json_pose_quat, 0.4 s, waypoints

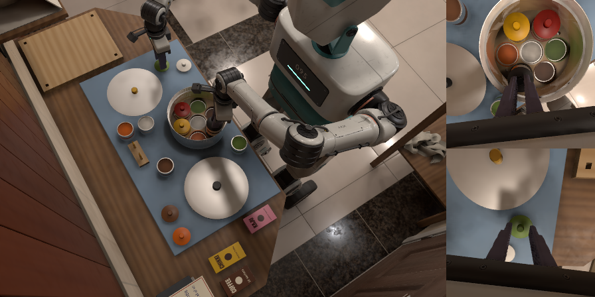R 368 -437 46, 0 0 -100, -17 -99 0, 36. L 354 -103 94, 9 -5 -99, -50 -87 0, 14. Base. Camera 711 334 1259, -26 -27 -93, -82 57 6
{"right": {"position": [0.368, -0.437, 0.046], "rotation": [0.002, 0.996, -0.086, -0.001], "gripper": 0.036}, "left": {"position": [0.354, -0.103, 0.094], "rotation": [0.013, 0.965, -0.258, 0.051], "gripper": 0.014}, "base": [0.000, 0.000, 0.000]}

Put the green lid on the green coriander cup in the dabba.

{"right": {"position": [0.367, -0.436, 0.031]}, "left": {"position": [0.355, -0.103, 0.071], "rotation": [0.014, 0.965, -0.258, 0.052], "gripper": 0.000}}
